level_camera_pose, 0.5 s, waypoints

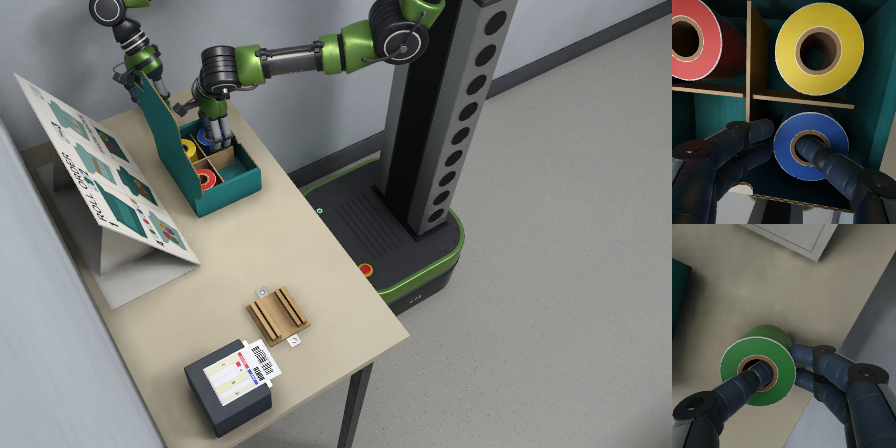R -374 1097 1099, -4 100 -8, -89 0 46, 10, tips 0 -14 145, 12 13 146, -12 13 147. L -210 1088 981, 0 99 -15, -54 13 83, 19, tips 0 19 145, 12 -17 146, -12 -18 146. Base. Camera 1152, 5 82 57, 100 -6 0
R407774525496600492411500546010t500500500i500500500m500500500 L447772495500599485446513583019t500500500i500500500m500500500 B500500500

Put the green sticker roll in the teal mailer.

R408766524494599490413500549000t500513495i500490496m500490496 L449767493499599483448514585019m500501501
